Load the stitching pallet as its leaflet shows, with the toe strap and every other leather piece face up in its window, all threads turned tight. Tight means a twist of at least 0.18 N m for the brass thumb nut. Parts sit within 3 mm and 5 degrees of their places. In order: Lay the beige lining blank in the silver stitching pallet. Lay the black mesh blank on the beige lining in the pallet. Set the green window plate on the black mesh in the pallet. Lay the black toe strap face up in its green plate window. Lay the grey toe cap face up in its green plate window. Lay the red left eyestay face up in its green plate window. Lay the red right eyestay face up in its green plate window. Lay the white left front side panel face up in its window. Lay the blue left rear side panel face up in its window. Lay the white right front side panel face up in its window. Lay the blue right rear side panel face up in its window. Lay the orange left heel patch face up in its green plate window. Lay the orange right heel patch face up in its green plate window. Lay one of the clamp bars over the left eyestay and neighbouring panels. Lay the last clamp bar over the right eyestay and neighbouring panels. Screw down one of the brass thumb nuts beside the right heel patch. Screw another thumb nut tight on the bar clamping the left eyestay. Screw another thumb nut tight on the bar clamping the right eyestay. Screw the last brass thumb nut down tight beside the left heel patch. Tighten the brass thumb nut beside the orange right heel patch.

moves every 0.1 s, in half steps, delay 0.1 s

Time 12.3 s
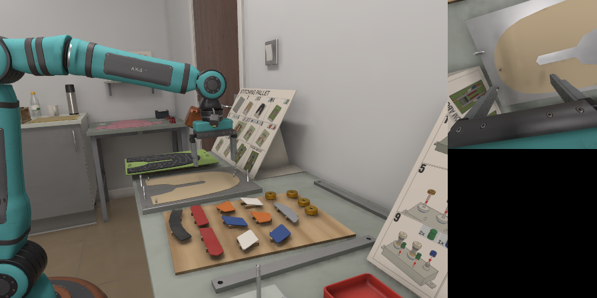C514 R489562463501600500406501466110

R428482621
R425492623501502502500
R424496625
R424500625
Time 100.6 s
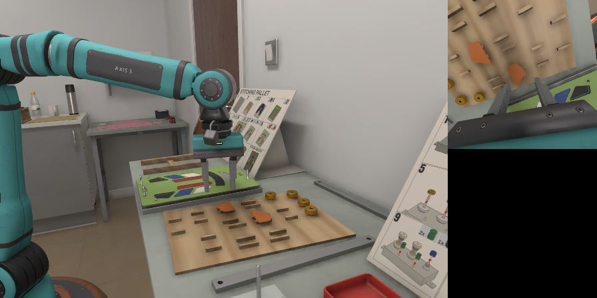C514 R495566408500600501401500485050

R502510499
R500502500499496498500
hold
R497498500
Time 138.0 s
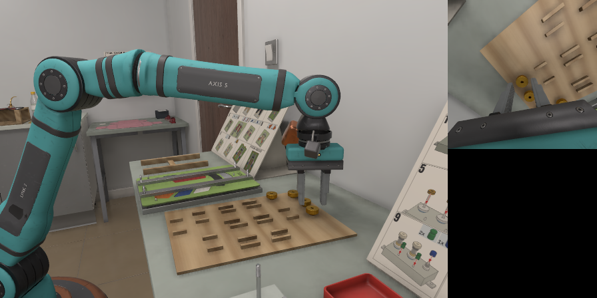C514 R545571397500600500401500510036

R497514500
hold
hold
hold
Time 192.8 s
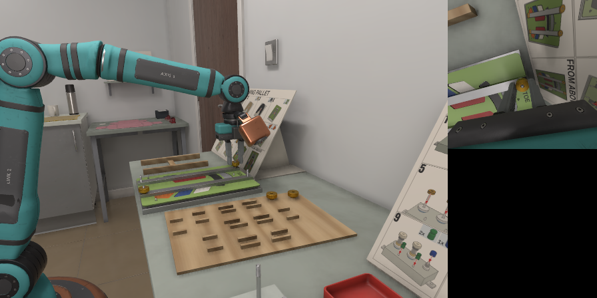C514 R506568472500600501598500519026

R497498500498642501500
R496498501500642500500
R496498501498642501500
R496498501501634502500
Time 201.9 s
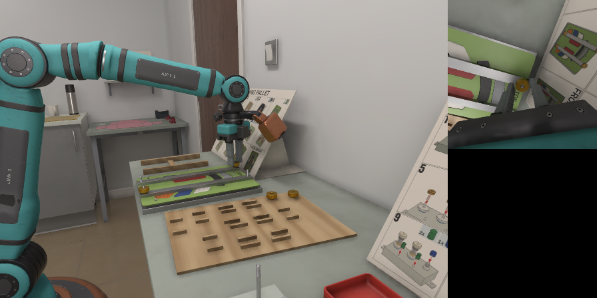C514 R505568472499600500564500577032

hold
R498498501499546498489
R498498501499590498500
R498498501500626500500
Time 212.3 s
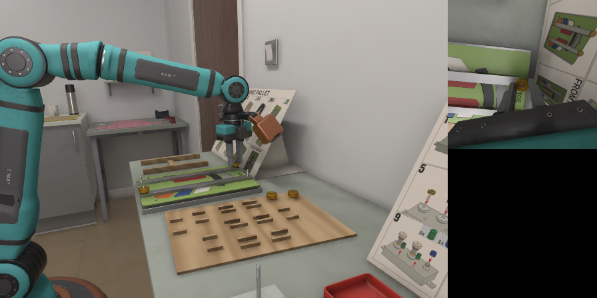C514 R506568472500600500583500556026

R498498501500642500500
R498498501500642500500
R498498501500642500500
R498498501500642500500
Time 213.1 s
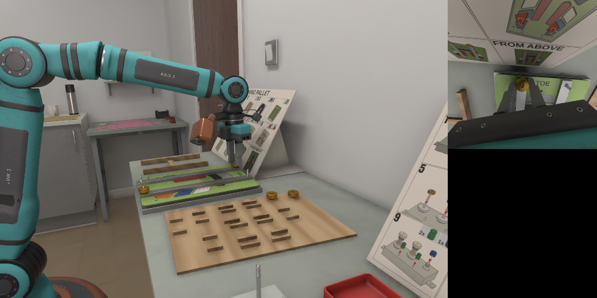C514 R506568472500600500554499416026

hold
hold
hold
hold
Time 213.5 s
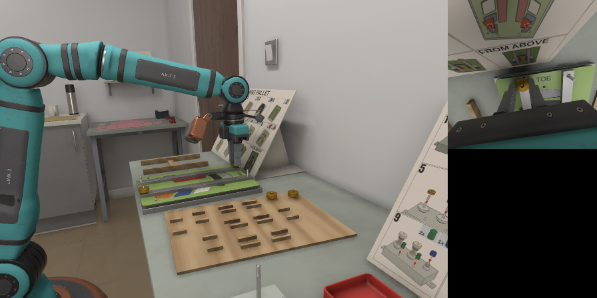C514 R506568472500600500541500409026

R498498501502454499510
R498498501502410499506
R498498501502374499500
R497496500500362500500
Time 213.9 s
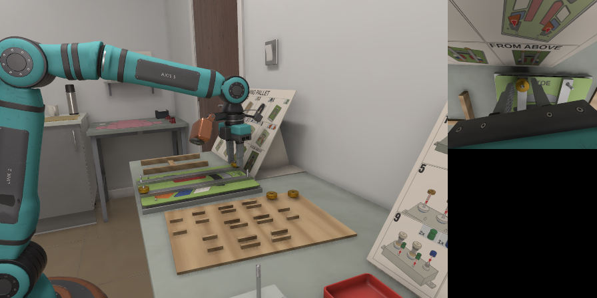C514 R506568472500600500565500424032

R497496500499358498500
R497496500499358498500
R496496501500358497500
R496496501502358499500
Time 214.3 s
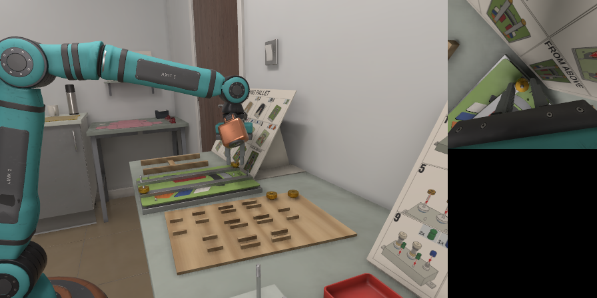C514 R506568472500600500600500493032

R497498500500358500500
R497498500500364500500
R497498500500402500500
R497496500502446499500
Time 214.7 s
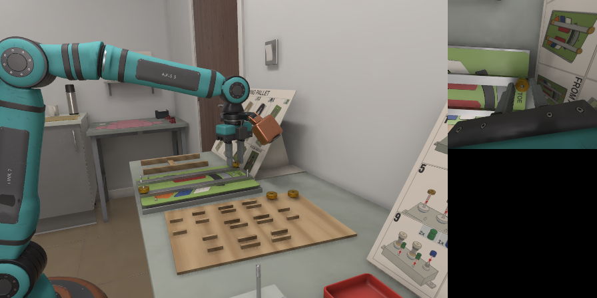C514 R506568472499600500575501566032

hold
hold
hold
hold
R498498501499546498489
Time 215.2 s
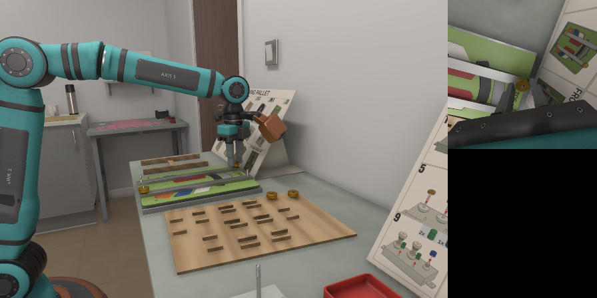C514 R506568472499600501564500577032

R498498501499590498500
R497498503500624500500
R497498503500636500500
R497498503500642500500
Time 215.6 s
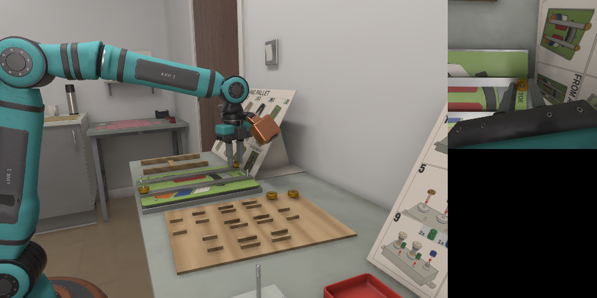C514 R506568472500600500588500547026

R498498501500642500500
R497498500500642500500
R497498500501642502500
R498498501501642502500
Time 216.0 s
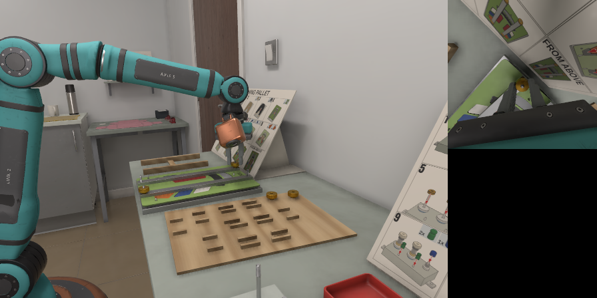C514 R506568472501600500595499470026

R497498503501634502500
R497498503501598502500
hold
hold
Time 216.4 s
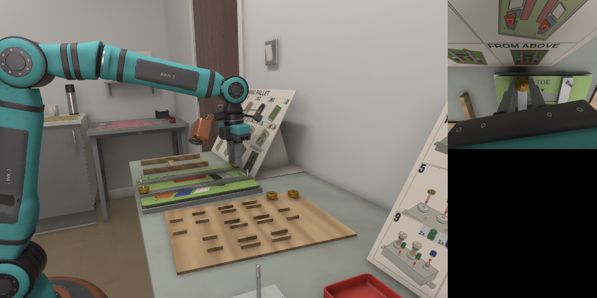C514 R506568472500600500549500413026

hold
hold
R497498500500500500500
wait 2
R497498503500454500510
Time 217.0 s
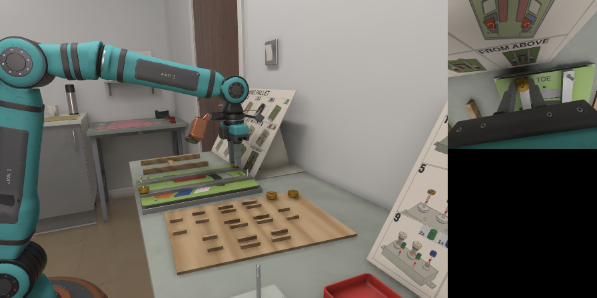C514 R506568472500600500541500409026

R497498503500410500506
R497498503500374500500
R497496500500362500500
R497496500500360500500
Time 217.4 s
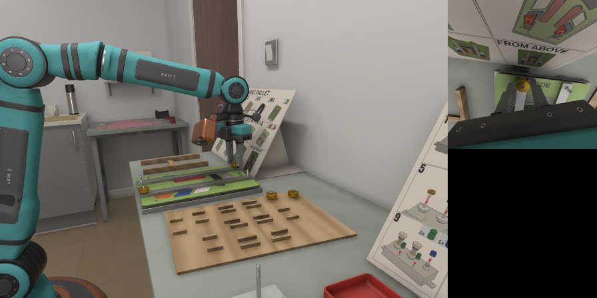C514 R506568472500600500572500431032

R497496500500358500500
R497498500502358499500
R497498500502358499500
R497496500500358497500
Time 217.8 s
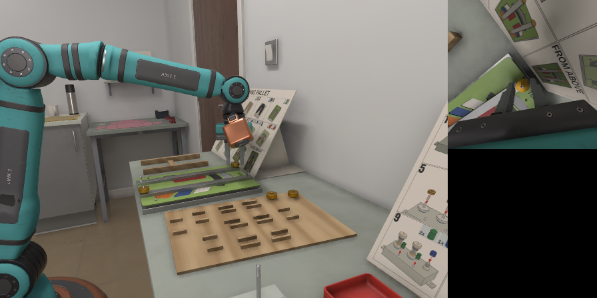C514 R506568472499600500600501504032

R497496500500366497500
R497496500499402498500
hold
R497498500500480500500
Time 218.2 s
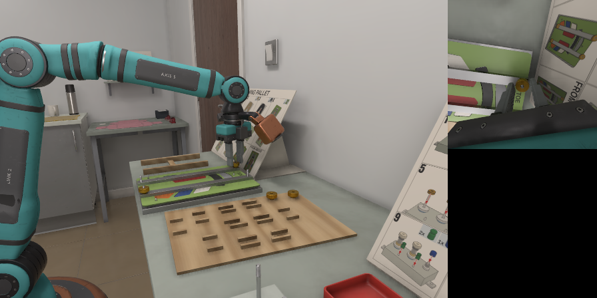C514 R506568472500600500571500571032

hold
hold
hold
R498496501500546500489
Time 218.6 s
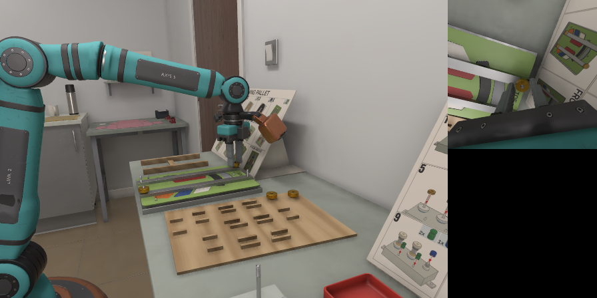C514 R505568472499600500564500577032

R498496501500590500500
R498496501500626500500
R498496501499638498500
R498496501499640498500
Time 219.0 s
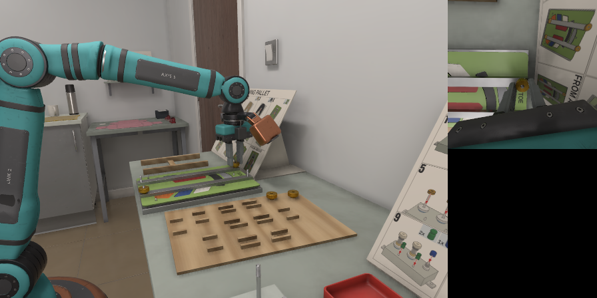C514 R506568472499600500588500547026

R497496500500642500500
R497496500500642500500
R497496500500642500500
R497496500500642500500
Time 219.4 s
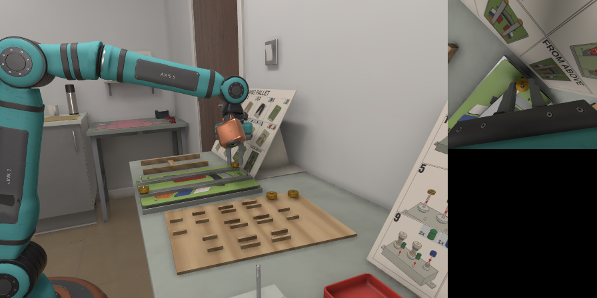C514 R506568472500600500595500469026

R497496500500634500500
R497496500501598502500
R497496500501554502500
hold
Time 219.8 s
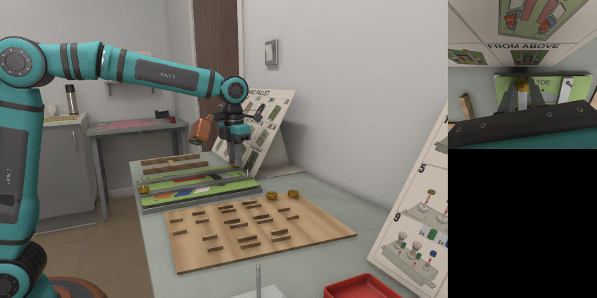C514 R506568472501600500549499413026

hold
hold
hold
R496496501500458500510
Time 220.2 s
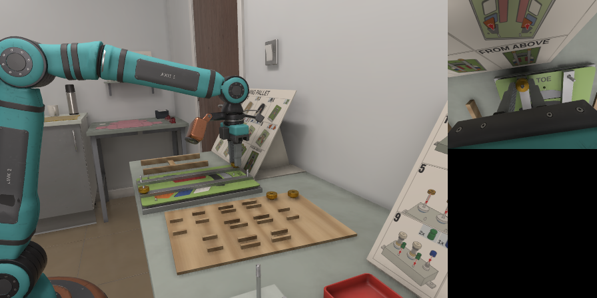C514 R506568472500600500541500409026

R496496501500416500506
R497496500500384500500
R498498501500372500500
R498498501500368500500
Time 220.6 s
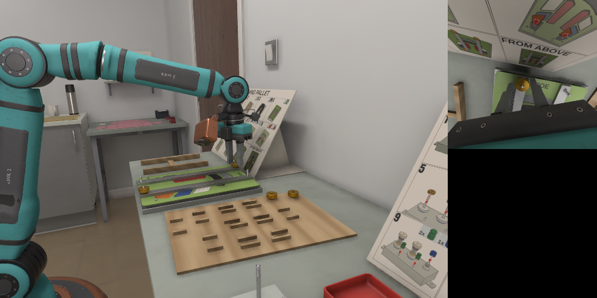C514 R506568472500600500577500436032

R498498501499366498500
R497498500499366498500
R497498500500368497500
R497496500502368499500
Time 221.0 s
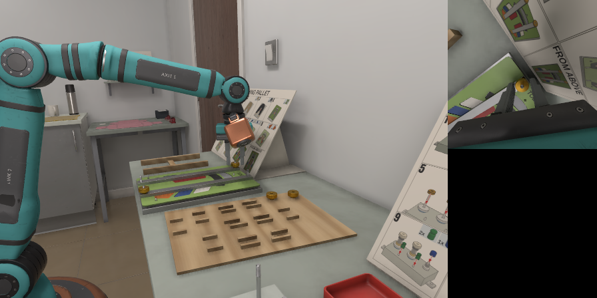C514 R506568472500600500600500506032

R497496500500374500500
R497496500500410500500
R497498500500450500500
hold
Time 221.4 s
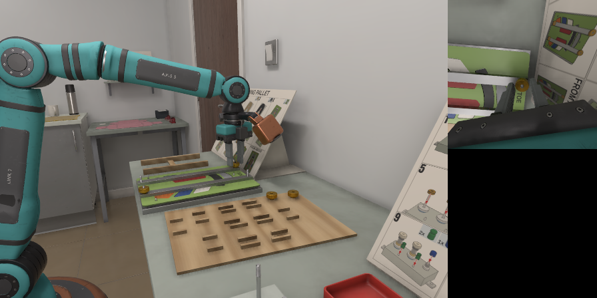C514 R506568472499600500576501564032

hold
hold
hold
R497496503499540498483
R497496503499580498500
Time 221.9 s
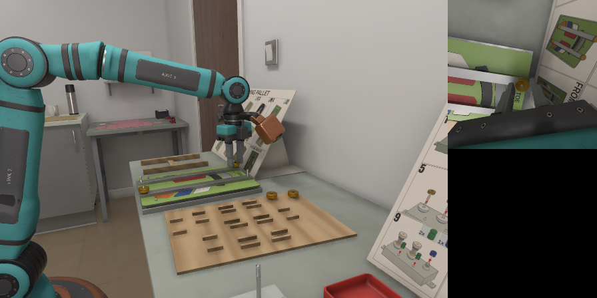C514 R506568472499600500574500568032

R497496503500612497500
R497496503502624499500
R497496503502628499500
R497496503500628500500
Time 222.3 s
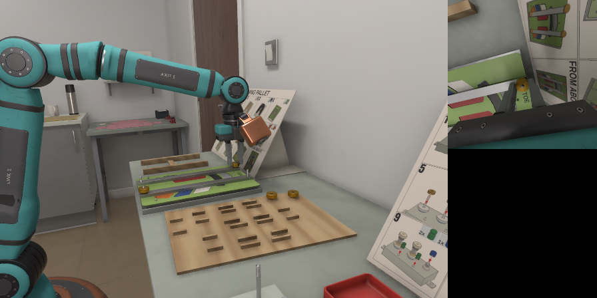C514 R506568472500600500597500523026

R497496503500614500500
R497496500501598502500
R496498498501584502500
R496498498501574502500
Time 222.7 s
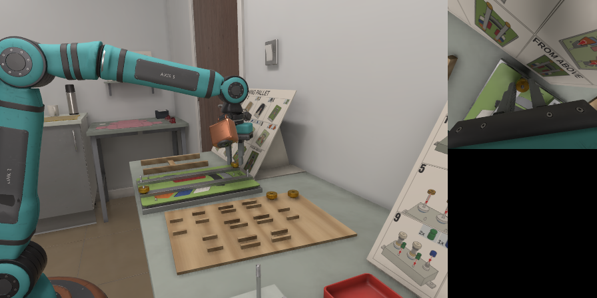C514 R506568472501600500591499459027

R496498501500568500500
R496498501500562500500
R496498501500546500500
hold
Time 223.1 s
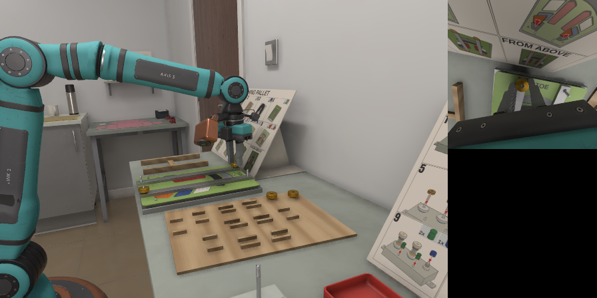C514 R506568472501600500568499427026

hold
hold
hold
hold
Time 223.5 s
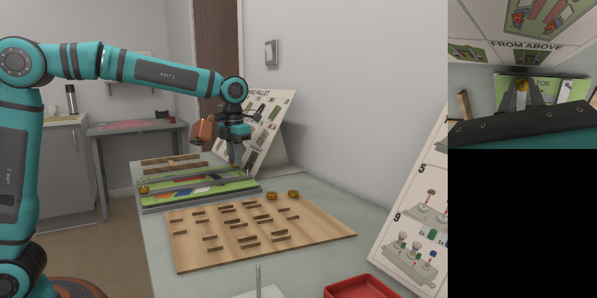C514 R506568472501600500559500419026

R497496503501524502500
R497496503501542502500
R497496503500542500500
hold
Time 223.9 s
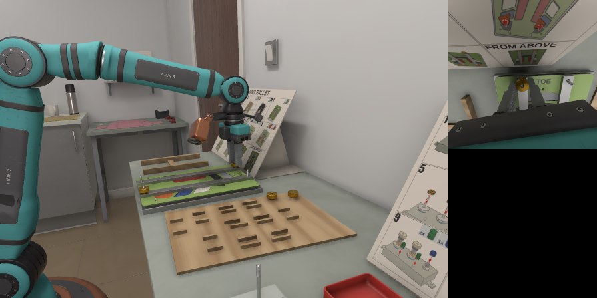C514 R506568472500600500548500412026

hold
hold
hold
hold
R496498501501502502510
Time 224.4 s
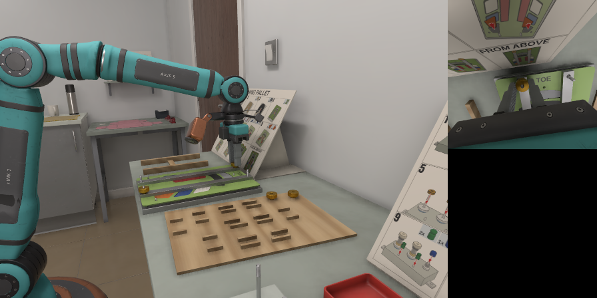C514 R506568472501600500542499409026

hold
hold
R499498498500500500500
hold
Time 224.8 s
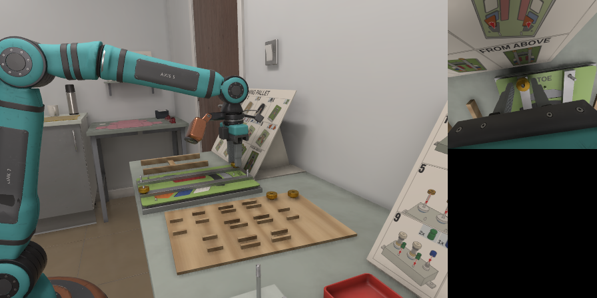C514 R505568472500600500541500409036

R498496501
hold
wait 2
R497482500
R498466494500494500500
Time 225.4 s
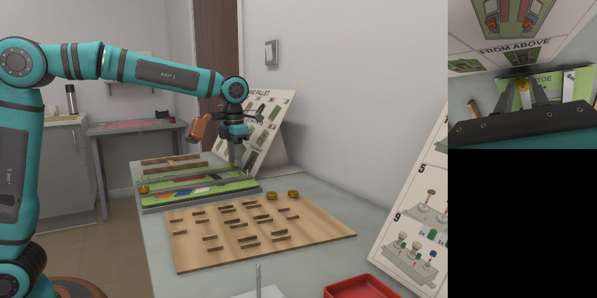C514 R506568472500600500541500409036

R506448469500472500500
R515442439500446500500
R525454407500426500500
R532472388500414500500
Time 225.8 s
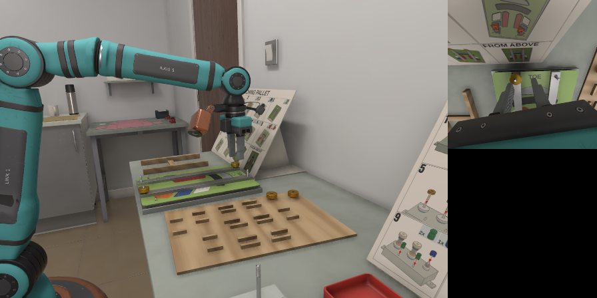C514 R507561466500600500557500418036

R543486379500410500500
R553494379499410498500
R567496383499410498500
R579498391499410498500
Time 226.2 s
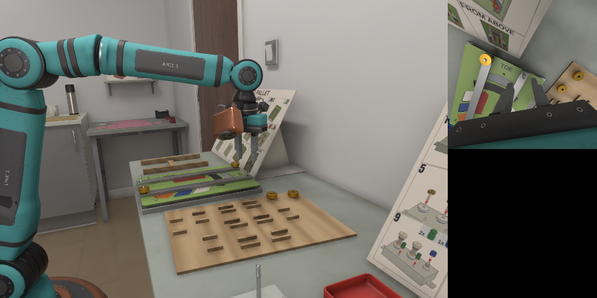C514 R515558447499600501589501455036

R590500398499408498500
R596504406499408498500
R596518416499410498500
R588534425499416498500
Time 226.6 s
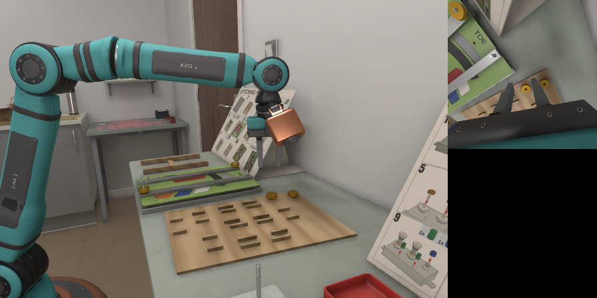C514 R529559430499600501600501506036

R563544448499434498500
R537544470500452497500
R515530487
R503514495500488497500
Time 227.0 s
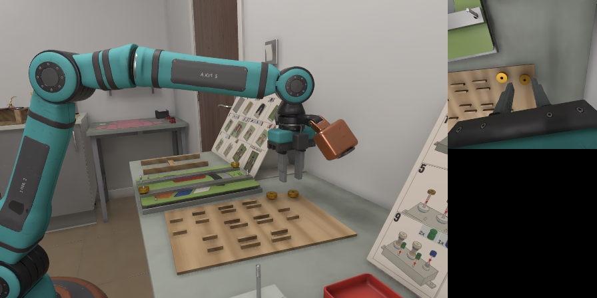C514 R539566422499600501591501542036

hold
hold
hold
hold
R500512500
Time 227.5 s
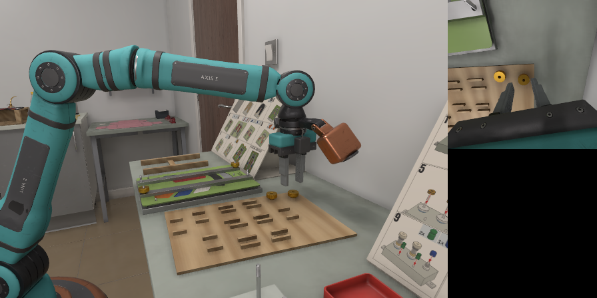C514 R540567422500600501590500544036

R503526500
R504534499
R503532500
R500522500
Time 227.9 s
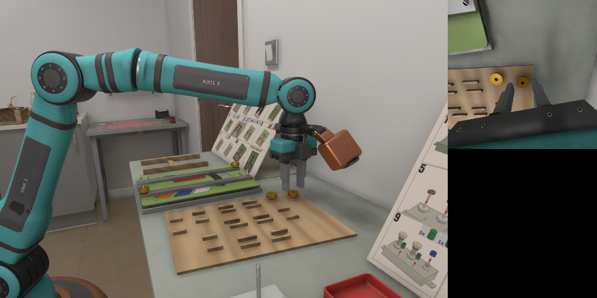C514 R541572422500600501590500544036

R497514500
hold
hold
hold
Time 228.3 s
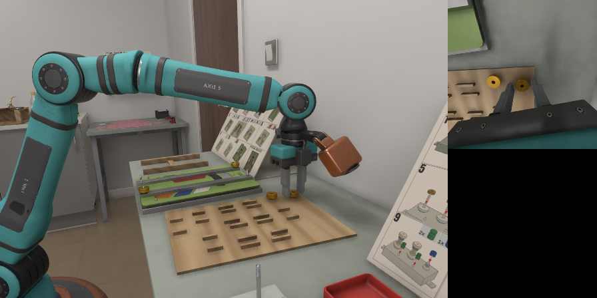C514 R541574421500600501590500544036

hold
R498496501500500500485
hold
hold
hold
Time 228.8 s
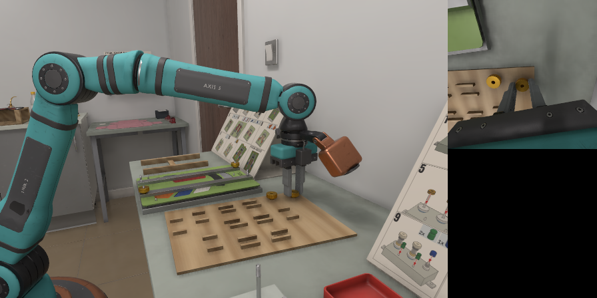C514 R541574422500600501590500544026

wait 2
R497482500500498500500
R494466502500492500500
R481444515500468500500
R465430534500442500500
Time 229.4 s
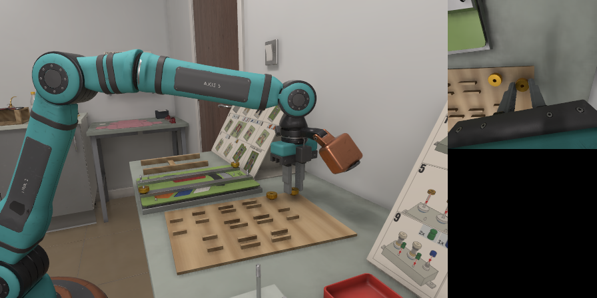C514 R540572422500600501588500547026

R445434556500420500500
R429448571500410500500
R418468583500406500500
R414482584500404500500
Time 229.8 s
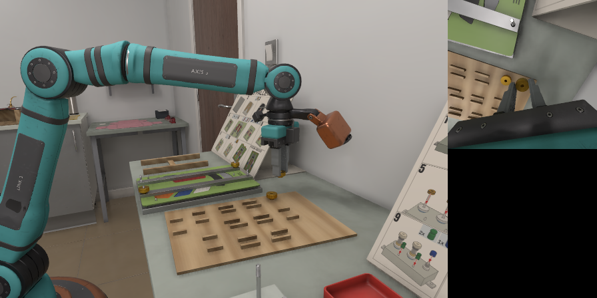C514 R532562431499600500560501580026

R413490587502406499500
R417496581502412499500
R431496567503430500500
R450498549501450502500
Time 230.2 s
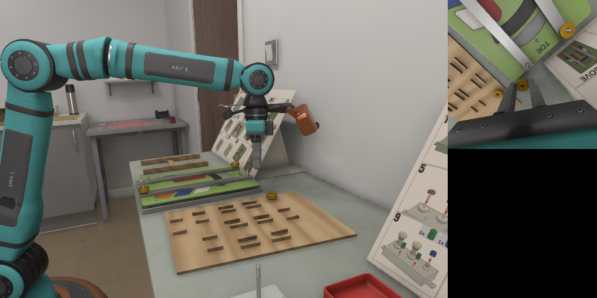C514 R519561444500600499512501599026

R470498527501472502500
hold
hold
R497496503
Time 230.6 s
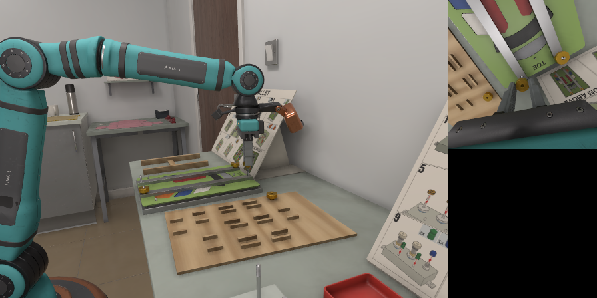C514 R514561449499600500495500600026

hold
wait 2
R497500500
R497504500
R497508500
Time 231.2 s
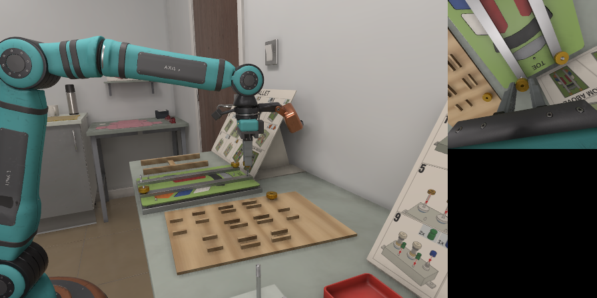C514 R514562449499600500495500600026

R497512500
R497516500
R497518500
R497520500
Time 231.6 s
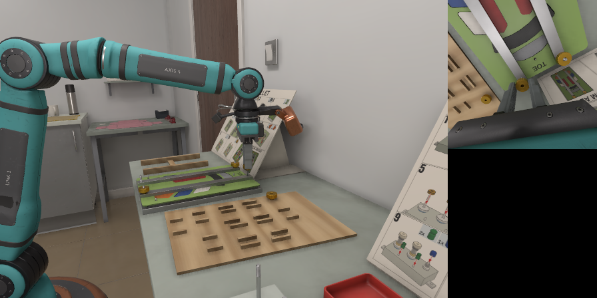C514 R514564449499600500495500600026

R497518500
R497512500
R497506500500508500500
R497500500500546500500
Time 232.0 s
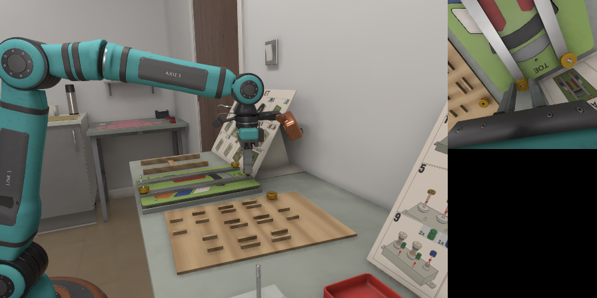C514 R514567449499600500495500600026

R497500500500590500500
R497500500499624498500
R497500500499640498500
R497500500499644498500
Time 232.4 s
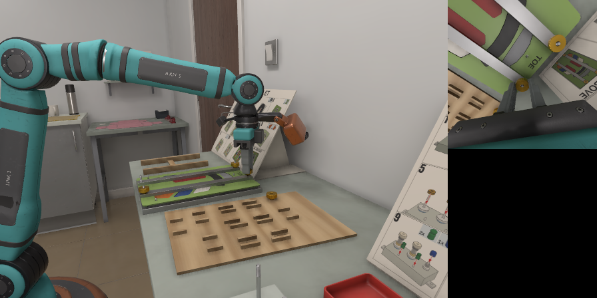C514 R514567449500600501543500590026

R497500500498646501500
R497500500498646501500
R497500500498648501500
R497500500498648501500
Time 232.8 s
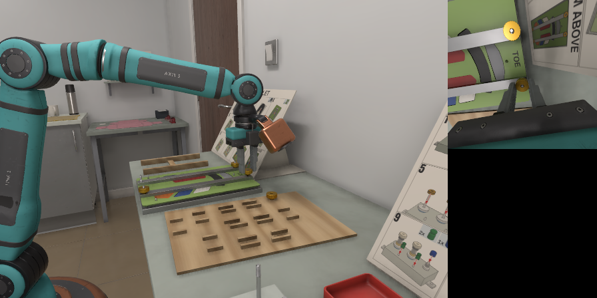C514 R514567449500600501595500530026

R497500500500648500500
R497500500500646500500
R497500500501646502500
R497500500501646502500
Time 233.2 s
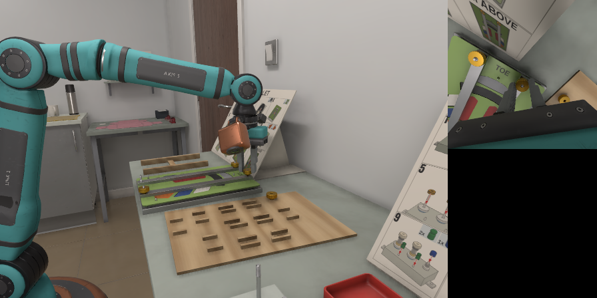C514 R514567449501600500587499450026

R497500500501640502500
R497500500501602502500
hold
hold
